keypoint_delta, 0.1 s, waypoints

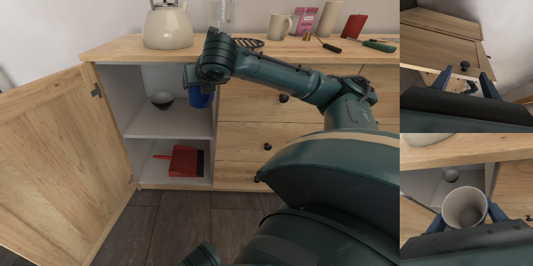R -1 205 508, -17 58 80, 98 -1 22, 79. L -568 286 128, 45 0 89, 0 -100 0, 63. Camera 965, 0 61 79, 100 0 0

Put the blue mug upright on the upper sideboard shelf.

R475577502498501493476501500 L498501501503498499504498500
